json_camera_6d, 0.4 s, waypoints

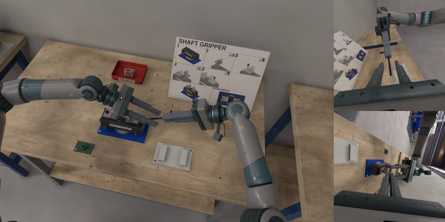R 0 26 859, -90 8 42, -39 -58 -72, 5. L -43 27 877, 86 41 30, -20 82 -54, 41. Base. Camera 941, 3 -56 -83
{"right": {"position": [0.000, 0.026, 0.859], "rotation": [-0.186, 0.814, -0.550, -0.388, -0.575, -0.720], "gripper": 0.005}, "left": {"position": [-0.043, 0.027, 0.877], "rotation": [0.465, -0.407, -0.786, -0.202, 0.816, -0.542], "gripper": 0.041}, "base": [0.000, 0.000, 0.000]}

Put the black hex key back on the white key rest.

{"right": {"position": [0.000, 0.026, 0.859], "rotation": [-0.186, 0.814, -0.550, -0.387, -0.576, -0.720], "gripper": 0.000}, "left": {"position": [-0.043, 0.028, 0.876], "rotation": [0.465, -0.408, -0.786, -0.201, 0.816, -0.542], "gripper": 0.003}, "base": [0.000, 0.000, 0.000]}
